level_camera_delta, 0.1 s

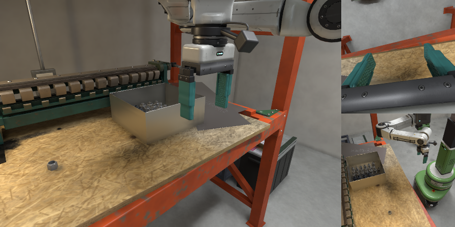R 72 150 409, 0 100 0, -77 0 -63, 94. Camera 393, 0 38 93, 100 0 0

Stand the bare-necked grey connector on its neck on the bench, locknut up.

R478509549500500500500
